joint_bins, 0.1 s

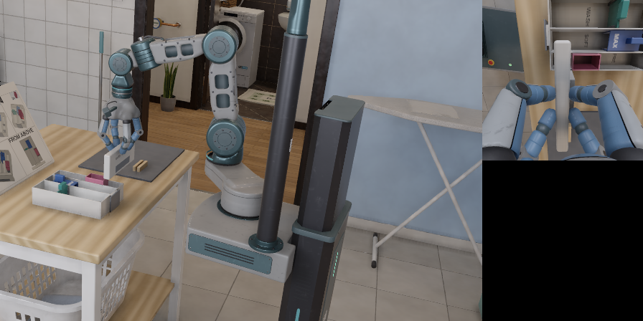R joints 43 -61 2 113 1 65 54, 488 -21 165, 1 -1 -100, 79 -61 1, 30, tips 0 -25 157, 24 0 157, 0 24 157, -25 0 157. Torso joints 539. Base. Camera -381 1388 797, 30 -88 -36, -93 -36 11

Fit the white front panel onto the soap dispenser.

121 122 122 134 128 128 141 24 128 128 128 128 128 128 128 128 128 128 128 128 128 128 128 128
